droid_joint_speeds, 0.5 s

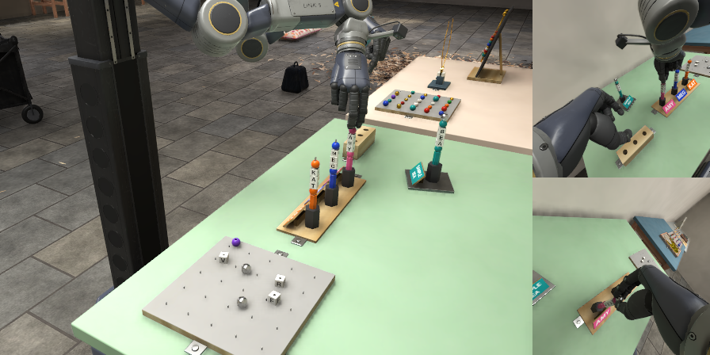R joints -35 58 -35 37 -4 -106 114, 521 79 147, 0 0 -100, 44 -90 0, 3, tips 11 38 124, 23 54 124, 6 59 126, -10 43 56, -22 41 51. L joints 67 24 -35 95 62 -92 -30, 451 303 204, 1 -41 -91, -93 33 -15, 18, tips 15 -23 124, 15 -71 126, 6 -43 74, -10 -40 66, -21 -39 59. Torso joints 703. Base. Camera 824 -792 487, -45 76 -47, 86 51 0

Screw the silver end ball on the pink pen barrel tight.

[0.00, 0.00, 0.00, -0.01, 0.00, 0.00, 0.00, 0.89, -0.026, -0.055, 0.018, 0.003, 0.022, 0.005, 0.002, 0.037, 0.014, 0.000, 0.000, 0.000, 0.000, 0.000, 0.000, 0.00, 0.00, 0.00, 0.00, 0.00, 0.00, 0.00, 0.81, 0.000, 0.000, 0.000, 0.000, 0.000, 0.000, 0.000, 0.000, 0.000, 0.000, 0.000, 0.000, 0.000, 0.000, 0.000, 0.000, 0.000, 0.000, 0.000]
